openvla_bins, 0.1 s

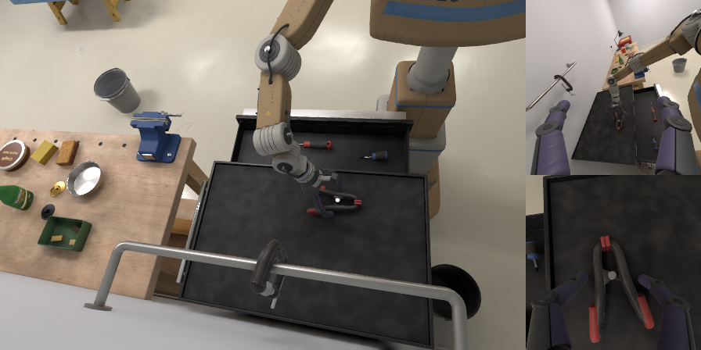R 212 71 921, 65 50 58, -39 87 -31, 75, tips 0 -46 146, 0 45 146. L 417 -294 502, -87 29 39, 8 -70 71, 126, tips 0 75 146, 0 -74 147. Camera 1029, -20 -42 -89

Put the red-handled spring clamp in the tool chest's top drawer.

129 129 131 128 128 129 152 128 128 128 128 128 128 128 128 128 128 128 128 255 128 128 128 128 128 128
